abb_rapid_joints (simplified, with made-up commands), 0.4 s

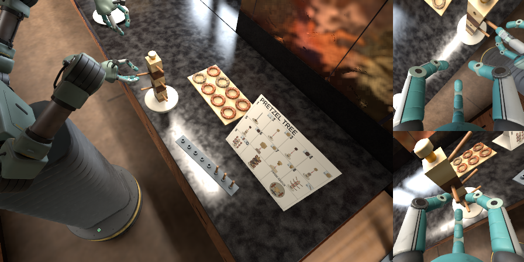R joints 118 -9 -116 106 -153 105 63, 543 76 1154, 84 -13 -53, -53 -48 -70, 33, tips 0 -25 146, 21 12 147, -21 13 147. L joints 124 38 -104 78 -101 105 -104, 584 238 1278, 23 -15 -96, -36 -93 6, 45, tips 0 31 147, 26 -15 146, -26 -15 147. Torso joints 447. Base. Camera 395 -674 1888, 27 41 -87, 84 -54 1
T_ROB_R: MoveAbsJ [118.2,-9.2,-115.9,106.1,-152.9,105.1,62.6], v10, fine, tool0;
T_ROB_R: g_MoveTo 33.0;
T_ROB_R: Set_thumb [0.0,-24.6,146.4];
T_ROB_R: Set_index [21.0,12.1,146.7];
T_ROB_R: Set_middle [-21.2,12.7,146.5];
T_ROB_L: MoveAbsJ [123.8,38.2,-104.2,78.2,-100.7,104.7,-104.1], v10, fine, tool0;
T_ROB_L: g_MoveTo 45.1;
T_ROB_L: Set_thumb [0.0,30.5,146.6];
T_ROB_L: Set_index [26.5,-15.3,146.3];
T_ROB_L: Set_middle [-26.4,-15.3,146.8];
Set_torso [447.3];
Set_base [0.0,0.0,0.0];

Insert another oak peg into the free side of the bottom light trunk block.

T_ROB_R: MoveAbsJ [122.9,3.6,-108.1,115.8,-144.6,101.4,67.1], v150, fine, tool0;
T_ROB_R: g_MoveTo 32.9;
T_ROB_R: Set_thumb [0.0,-25.0,145.8];
T_ROB_R: Set_index [20.9,12.0,146.7];
T_ROB_R: Set_middle [-21.9,12.2,145.8];
T_ROB_L: MoveAbsJ [123.8,38.0,-104.2,78.2,-100.7,104.7,-104.0], v10, fine, tool0;
T_ROB_L: g_MoveTo 45.2;
T_ROB_L: Set_thumb [0.0,30.8,146.6];
T_ROB_L: Set_index [26.4,-15.3,146.2];
T_ROB_L: Set_middle [-26.2,-15.3,146.9];
